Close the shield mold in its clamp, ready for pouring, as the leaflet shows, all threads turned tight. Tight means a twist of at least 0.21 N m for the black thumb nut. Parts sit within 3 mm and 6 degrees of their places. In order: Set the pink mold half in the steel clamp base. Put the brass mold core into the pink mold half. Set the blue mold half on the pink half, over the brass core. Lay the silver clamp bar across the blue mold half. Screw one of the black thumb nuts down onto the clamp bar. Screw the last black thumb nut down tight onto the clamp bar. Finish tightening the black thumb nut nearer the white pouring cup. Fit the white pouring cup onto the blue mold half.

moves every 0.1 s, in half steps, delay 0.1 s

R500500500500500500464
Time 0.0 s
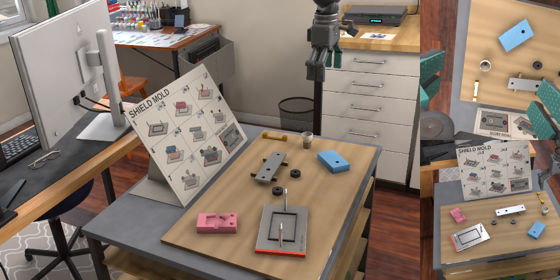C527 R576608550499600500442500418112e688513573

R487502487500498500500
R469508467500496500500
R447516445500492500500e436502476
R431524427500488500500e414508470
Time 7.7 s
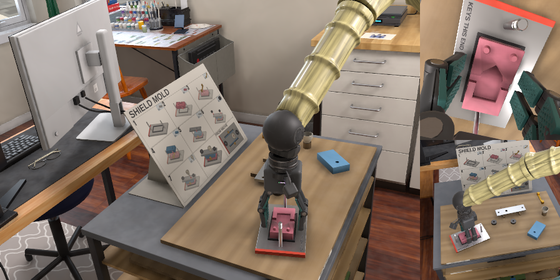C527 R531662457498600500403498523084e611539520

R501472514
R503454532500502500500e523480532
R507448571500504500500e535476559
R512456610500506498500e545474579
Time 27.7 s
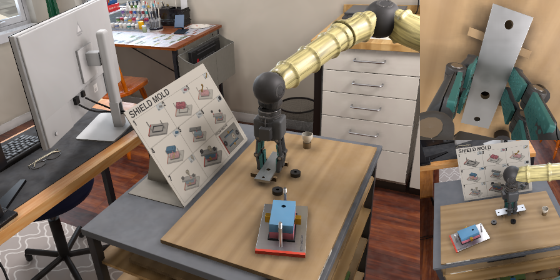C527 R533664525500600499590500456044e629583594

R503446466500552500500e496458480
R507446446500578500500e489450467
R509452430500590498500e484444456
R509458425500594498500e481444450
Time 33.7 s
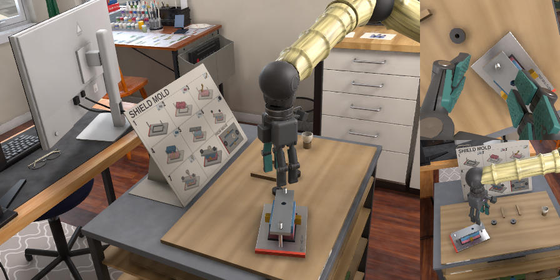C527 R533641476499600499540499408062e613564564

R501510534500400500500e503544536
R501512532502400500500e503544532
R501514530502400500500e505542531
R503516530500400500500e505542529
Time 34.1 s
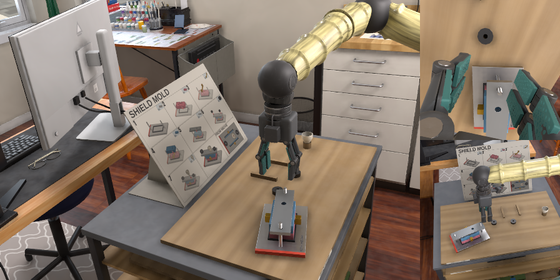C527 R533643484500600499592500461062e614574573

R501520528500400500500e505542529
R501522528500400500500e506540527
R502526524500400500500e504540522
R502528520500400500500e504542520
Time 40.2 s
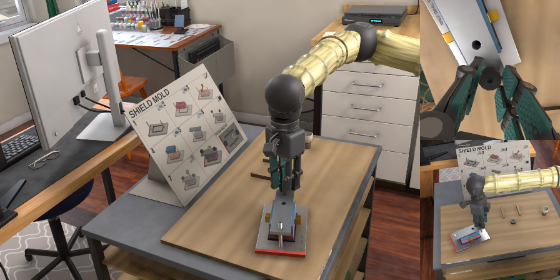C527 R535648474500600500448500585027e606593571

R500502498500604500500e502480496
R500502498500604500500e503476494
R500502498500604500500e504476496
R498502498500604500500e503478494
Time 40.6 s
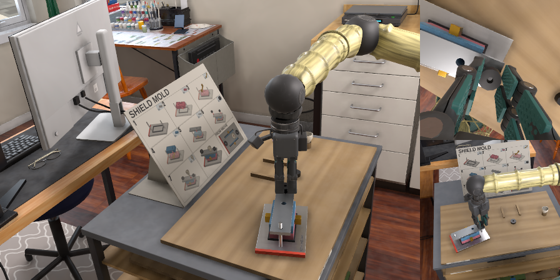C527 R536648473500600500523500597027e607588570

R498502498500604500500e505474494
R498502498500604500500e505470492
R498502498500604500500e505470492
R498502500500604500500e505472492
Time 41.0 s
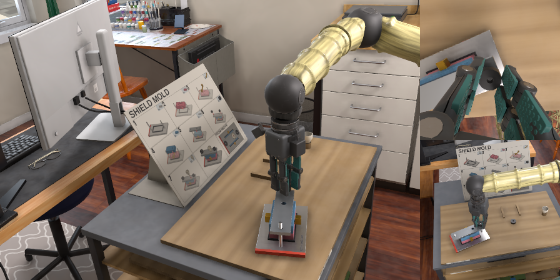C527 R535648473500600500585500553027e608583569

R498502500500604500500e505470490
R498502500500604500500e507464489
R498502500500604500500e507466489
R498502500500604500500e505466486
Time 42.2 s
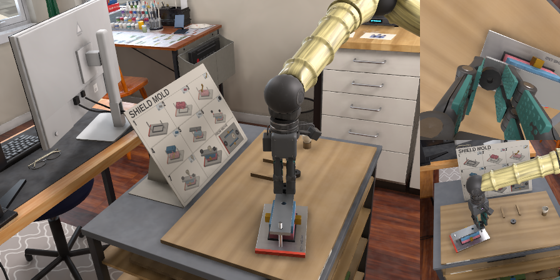C527 R535648473499600500473499404027e613558559

R500502500500608500500e514450463
R500502500500610500500e514450459
R500502500500610500500e514450455
R500502500502610500500e515448449
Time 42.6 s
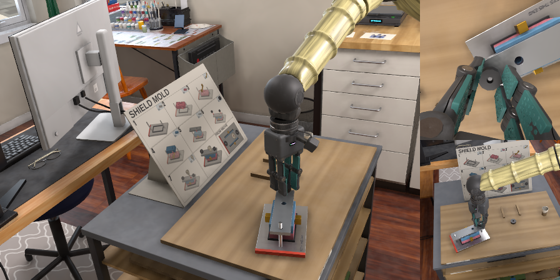C527 R535648474499600499411499454027e616547551

R500502498502608500500
R500502498502608500500e516448439
R500502498500610500500
R500502498500596500500e514458441
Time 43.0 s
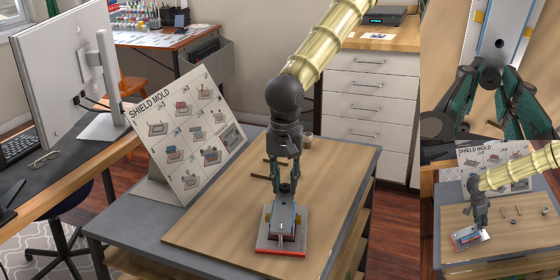C527 R535648474499600500403499524027e620536540

R498500498502554500500
hold
R498500498500502500500
hold
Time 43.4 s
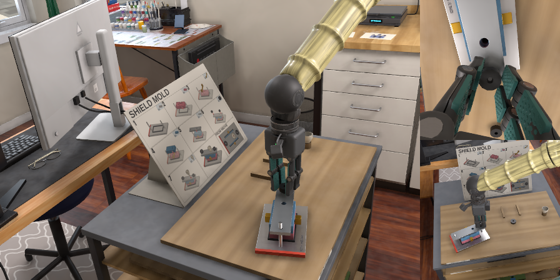C527 R535648473500600500423500564027e621530532

R498500498500498500515
R500500500500494500500e502498496
R500500500500480500500e505494490
R502498500500448500500
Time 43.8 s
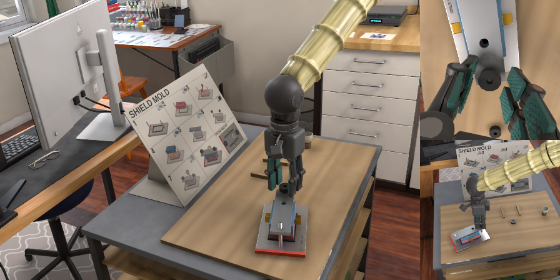C527 R535648473500600500421500562042e622530531

R500498500500422500500
R498500502500406500500e485538557
R498500500500396500500
R500500500500392500500e482552561
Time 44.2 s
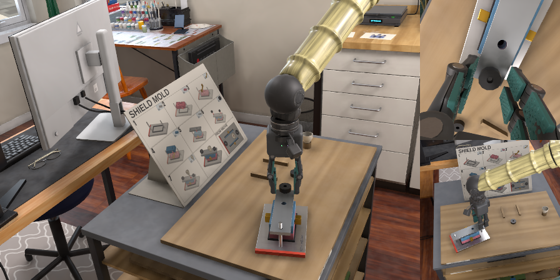C527 R535648473499600500400499506042e620534538

R500500498500390500500
R498500500500392500500e483556553
R498500498500392500500
R498502500500392500500e484554543
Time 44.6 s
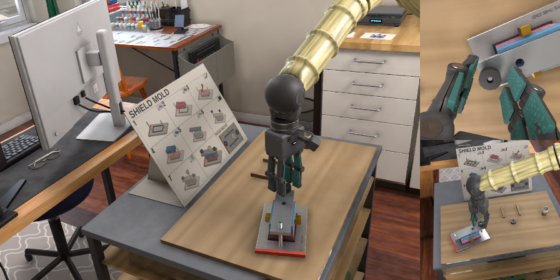C527 R535648473499600500428499431042e617545550

R500500498500392498500
R500500498500392498500e485552533
R500500498500392500500e487552533
R500502500500392500500e487550529
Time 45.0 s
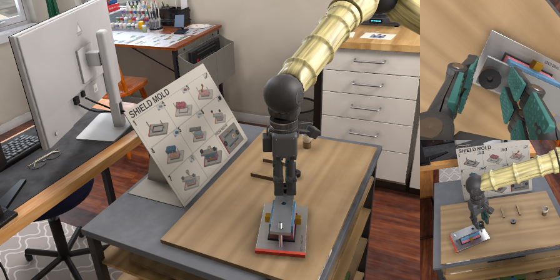C527 R535648473500600500501500400042e613556558

R500502498500392500500
R500500496500392500500e490544519
R502500498500392500500e490548521
R502500500500394500500
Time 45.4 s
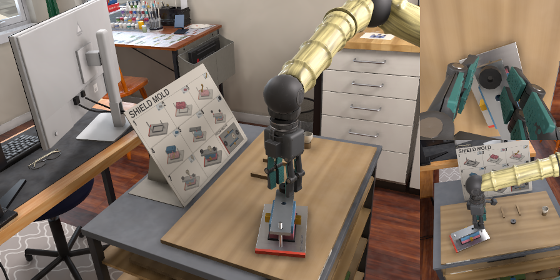C527 R535648473500600500574500432042e611566563

R500500500500396500500e493536513
R502500496500396500500e491540513
R500502500500396500500e493538513
R500500500500396500500e493534509
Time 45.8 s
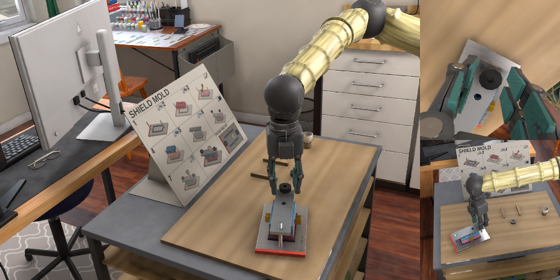C527 R535648473500600499600500505042e609575567

R502500498500396500500e493532507
R502500500500398500500e493532507
R500500502500398500500
R500502500500398500500e495526506
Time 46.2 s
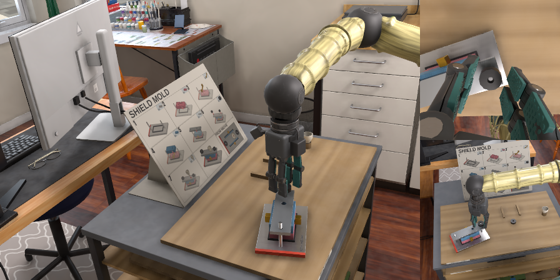C527 R535648473500600500574500567042e608582569

R500500500500396500500e495532508
R502500500500396500500
R500500502500396500500e497524506
R500500500500396500500e496526504
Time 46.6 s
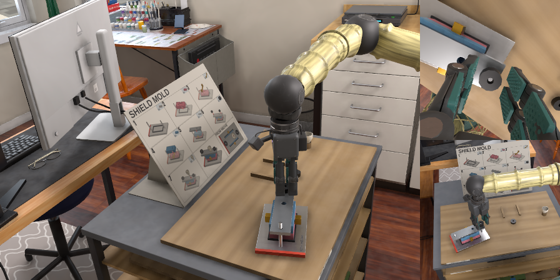C527 R535648473500600500496500600042e607588570

R498502500500398500500e496528504
R500500500500408500500
R500498500500444500500e498512502
hold
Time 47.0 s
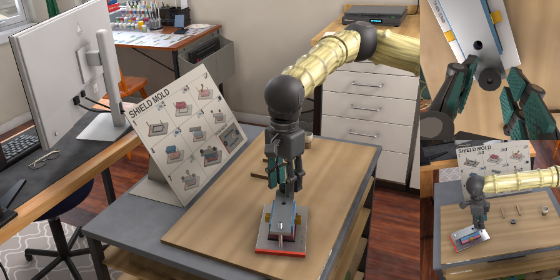C527 R535648473500600500432500574042e606593570

R500502500500498500500
hold
R500500500500502500460
R500500500500504500460
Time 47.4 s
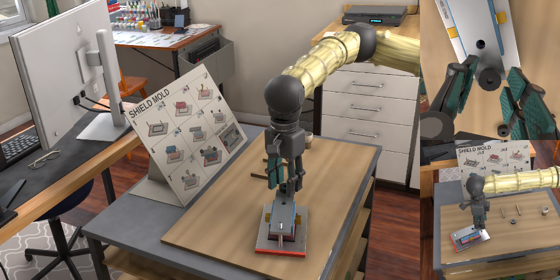C527 R535648473500600500430500572041e606594571

R502502500500516500463
R502502500500552500500e502492500
R502502500500586500500
R502502500500602500500e504480498
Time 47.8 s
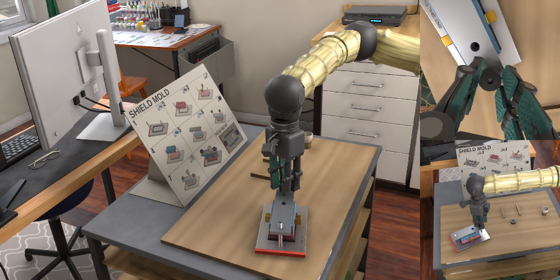C527 R535648473500600500452500587027e606593571

R502502500500606500500
R502502498500606500500e504476496
R502502498500604500500e503478494
R500502498500604500500e503474492
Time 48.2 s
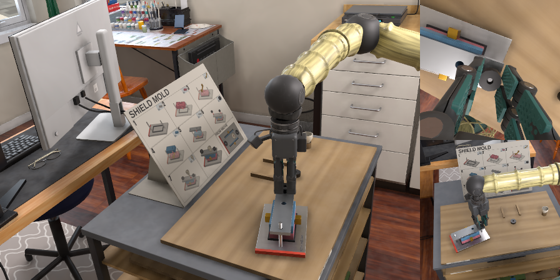C527 R535648473499600500528500596027e607587570

R500502498500604500500e503474492
R500502498500604500500e503476492
R500502496500604500500
R500502496500604500500e505468490
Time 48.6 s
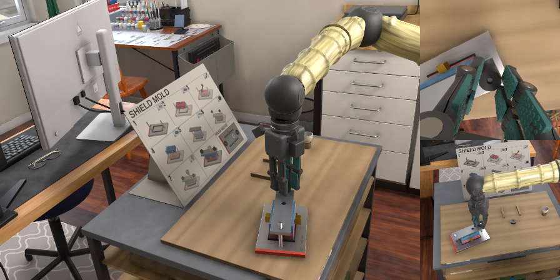C527 R535648473500600500587500549027e608582569

R498502496500604500500
R498502498500604500500e505468488
R498502496500604500500e507470489
R498502498500604500500e507466487
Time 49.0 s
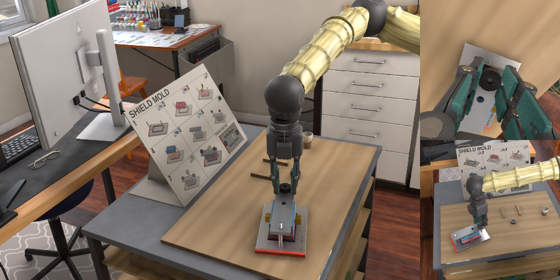C527 R535648473500600500596500473027e609574566

R498502498500604500500e508460483
R496502498500604500500e508460483
R496502498500606500500e508460481
R496502498500608500500e510458479
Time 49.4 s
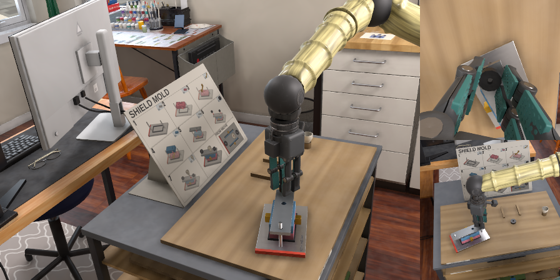C527 R535648473500600500549500413027e611566563

R496502498500608500500e510456475
R496502500500608502500e511452471
R498502500502608502500e513450467
R498502500502608500500
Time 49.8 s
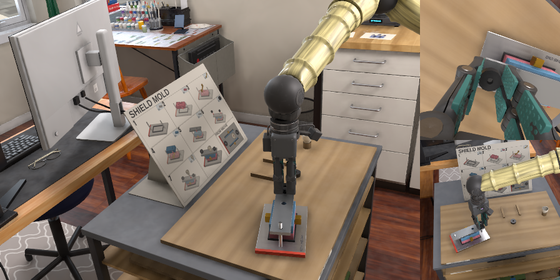C527 R535648473500600499470499405027e613556558

R498502500500610500500e514448459
R498502500502610500500e512450459
R498502500502608500500
R498502500502608500500e515448445
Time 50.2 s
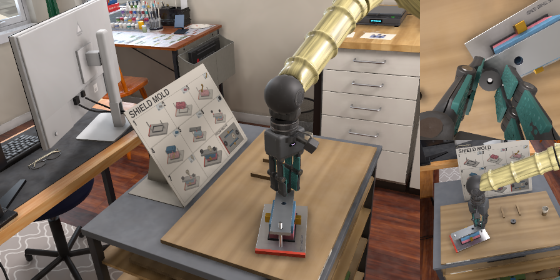C527 R535648473500600499410499457027e616546550

R500502500502608500500
R500502500502608500500e518450437
R500502500502608500500
R500502500502592500500e514460439
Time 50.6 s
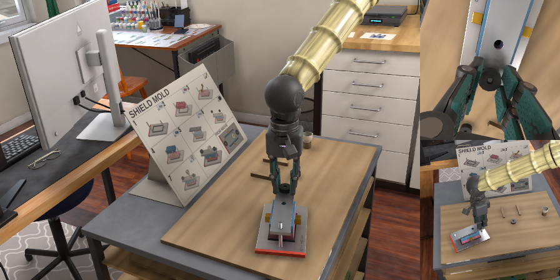C527 R535648473499600499407500536027e620534538

R500502500502550500500
hold
hold
R500500500500500500500
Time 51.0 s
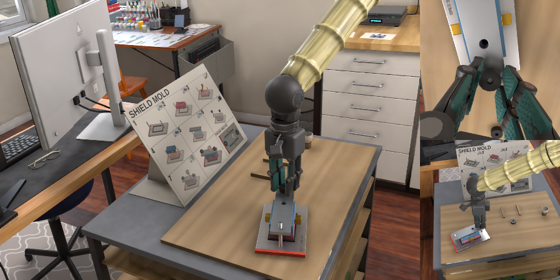C527 R535648473499600500424500564027e622529530

hold
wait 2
R500500500500498500515
R500500498500496500500
R500500498500486500500
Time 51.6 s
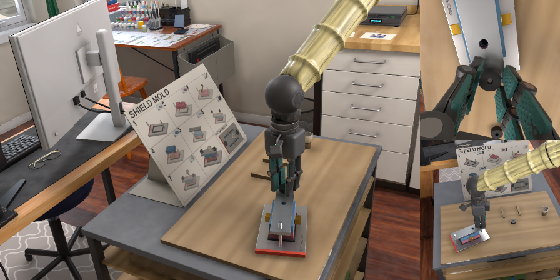C527 R535648473499600500423500564030e622529530

R500500498500448500500e491522531
R502500500500412500500e485540557
R500500504500396500500e482548567
R500500502500392500500e482552563
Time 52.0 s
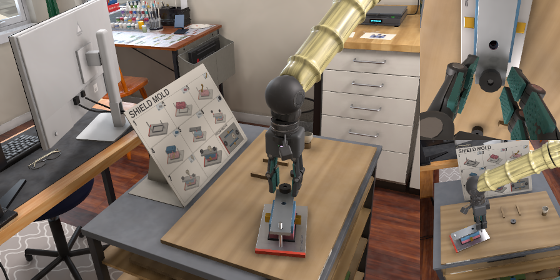C527 R535648473499600500405499533042e620534537

R500500500500390500500e483554557
R498502500500392500500e483554551
R498500500500392500500e482552544
R500500498500392500500e484552541
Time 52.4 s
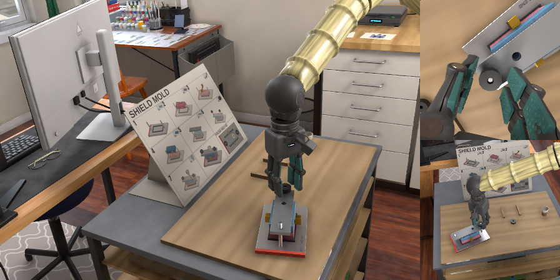C527 R535648473499600500412499453042e617545549

R500502500500392500500e485552537
R498502500500392500500e485552533
R498500500500392500500e485550529
R500500498500392500500e488548525
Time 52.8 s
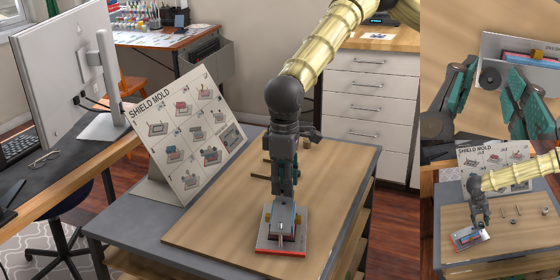C527 R535648473500600499474499403042e614556558

R500500496500390500500e488546523
R500502498500390500500e488546521
R500502498500394500500e490542519
R502500498500396500500e492540517
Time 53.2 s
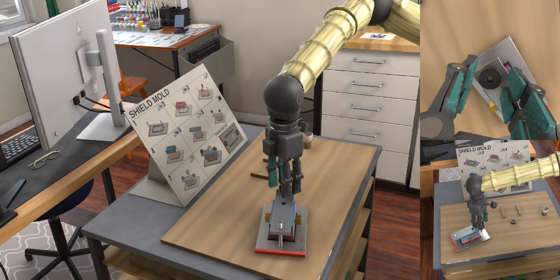C527 R535648473500600499553500415042e611566563

R502500498500396502500e493536513
R502500498500398500500e493536513
R500500500500398500500e493536511
R500500500500396500500e493534509
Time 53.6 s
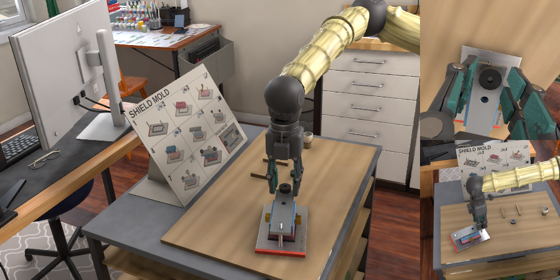C527 R535648473500600499597500477042e609575566

R502502500500396500500e493532507
R502500498500398500500e493530507
R500500500500398500500e495528508
R500500500500396500500e495530508
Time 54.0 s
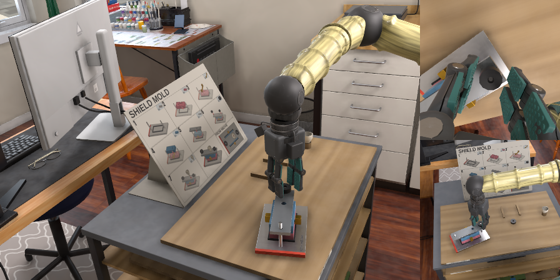C527 R535649473500600499590500544042e608582568

R500500500500396502500e495528506
R502500500500396500500e495528506
R502500500500396500500e496524504
R500500502500398500500e496524504
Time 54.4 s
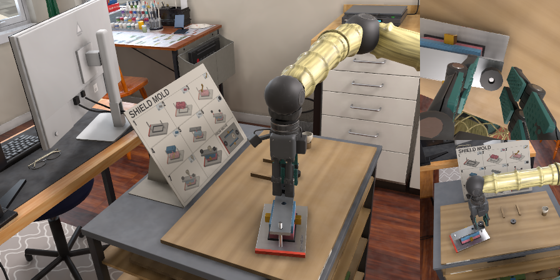C527 R535649473500600500523500597042e607588570

R500500502500398500500e496526504
R498500502500396500500e496522502
R498500500500410500500
R500500498500448500500e498510500
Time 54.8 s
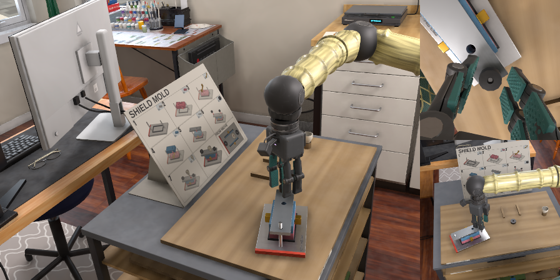C527 R535649473500600500448500586042e606593571

hold
hold
hold
R502500500500504500460
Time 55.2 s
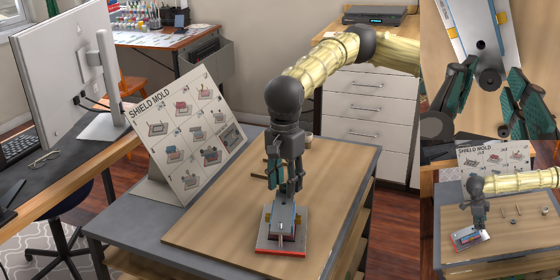C527 R535649473500600500430500571042e606594571

R502500502500514500460
R502500502500548500460e502490500
R500500500500584500500e502484498
R502500500500602500500e504478498
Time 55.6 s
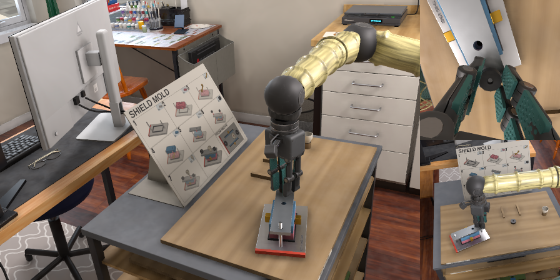C527 R535649473500600500437500578026e606593571

R502500498500604500500e502480496
R502500498500604500500e503476494
R502500498500604500500e503476494
R502500498500604500500
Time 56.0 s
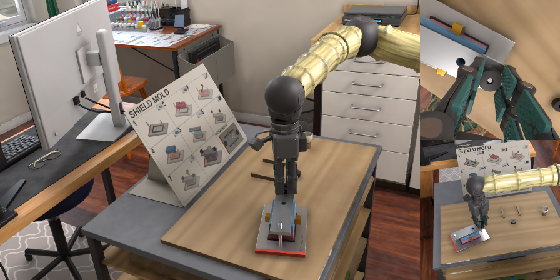C527 R535649473500600500516500599025e607589570

R500500498500604500500e503474492
R500500498500604500500
R500500496500604500500e503472490
R500500496500604500500
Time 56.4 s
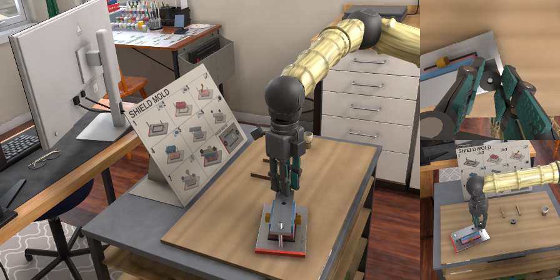C527 R535649473500600500581501559025e608582569

R500500496500604500500e505470490
R498500496500602500500
R498500496500604500500e505468488
R498500496500604500500
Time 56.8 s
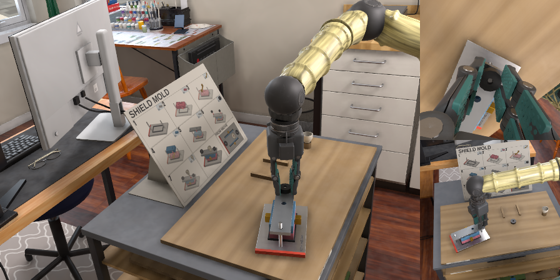C527 R535649473499600500599500485025e609575567

R498500498500602500500e507466487
R498500498500604500500
R498500498500606500500e508462481
R498500498500608500500
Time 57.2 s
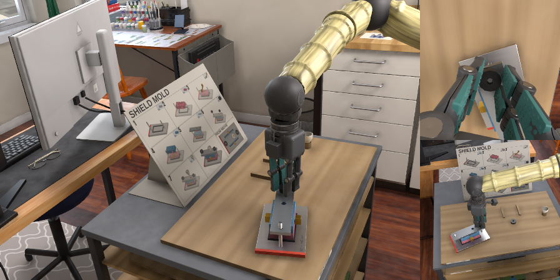C527 R535649473500600500567500426025e611567564

R498500498500608500500e510456477
R498500498500608500500e508458477
R498500498500608500500e511454473
R498500500500608500500e513450467
